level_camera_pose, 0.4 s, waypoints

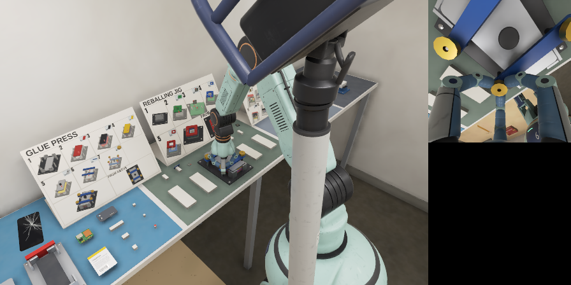R 25 789 887, 0 100 0, 86 0 -51, 22, tips 0 -19 132, 17 8 133, -15 11 132. Base. Camera 839, -1 59 80, 100 1 0
R506697472500600500586500449022t500500500i500500500m500500500 B500500500

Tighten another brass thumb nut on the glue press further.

R506697472500600500576500434026t500497500i502501499m497501500
